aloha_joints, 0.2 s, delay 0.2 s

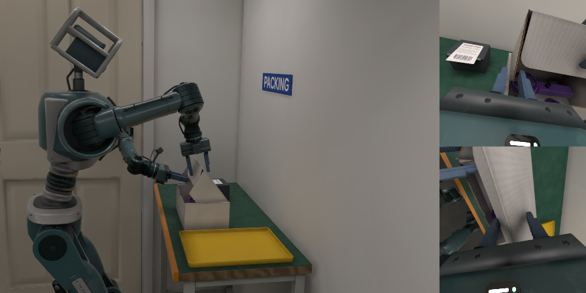R joints 109 6 -113 90 -82 69 -2, 471 25 195, 20 -2 -98, 97 -13 20, 56. L joints 56 53 -104 130 -31 -74 101, 447 153 133, 95 -14 -28, -15 -99 -2, 24. Torso joints 425. Base. Camera -26 -1606 594, 33 93 -17, 94 -33 3
[0.980, 0.931, -1.812, 2.275, -0.536, -1.289, 1.760, 0.22, 1.904, 0.101, -1.975, 1.567, -1.428, 1.208, -0.032, 0.51, 0.425, 0.000, 0.000, 0.000]

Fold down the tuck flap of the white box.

[0.962, 1.002, -1.890, 2.399, -0.633, -1.379, 1.688, 0.22, 1.906, 0.099, -1.981, 1.574, -1.447, 1.198, -0.018, 0.51, 0.425, 0.000, 0.000, 0.000]
